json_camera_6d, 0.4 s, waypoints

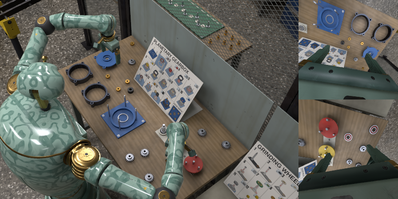R 113 258 1475, -1 61 79, -48 69 -54, 110. L -196 -224 1654, 0 60 80, -66 -60 45, 110. Base. Camera 1511, 0 -60 -80
{"right": {"position": [0.113, 0.258, 1.475], "rotation": [0.879, 0.382, -0.286, -0.477, 0.694, -0.539], "gripper": 0.110}, "left": {"position": [-0.196, -0.224, 1.654], "rotation": [-0.749, 0.529, -0.398, -0.662, -0.596, 0.454], "gripper": 0.110}, "base": [0.000, 0.000, 0.000]}

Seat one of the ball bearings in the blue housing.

{"right": {"position": [0.115, 0.294, 1.514], "rotation": [0.879, 0.382, -0.286, -0.477, 0.694, -0.540], "gripper": 0.063}, "left": {"position": [-0.239, -0.224, 1.701], "rotation": [-0.806, 0.472, -0.356, -0.591, -0.642, 0.488], "gripper": 0.074}, "base": [0.000, 0.000, 0.000]}
